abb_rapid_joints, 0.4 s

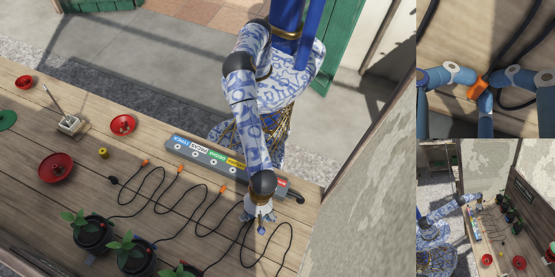R joints -19 64 33 64 -34 61 134, 548 346 800, 0 0 -100, 15 -99 0, 18, tips 0 -20 133, 11 7 133, -16 9 133. Torso joints 501. Base. Camera 903 477 1805, -41 -37 -83, -62 78 -4
MoveAbsJ [-18.8,63.8,33.0,64.3,-34.0,60.7,134.2], vmax, fine, tool0;
g_MoveTo 18.4;
Set_thumb [0.0,-20.0,132.7];
Set_index [10.9,6.7,133.1];
Set_middle [-16.2,9.3,132.7];
Set_torso [500.8];
Set_base [0.0,0.0,0.0];

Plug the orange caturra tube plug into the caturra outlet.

MoveAbsJ [-18.9,63.9,33.0,64.2,-33.9,60.8,134.2], vmax, fine, tool0;
g_MoveTo 0.0;
Set_thumb [0.0,-9.9,127.7];
Set_index [0.1,-0.2,125.1];
Set_middle [-4.0,2.2,125.4];
Set_base [0.0,0.1,0.0];
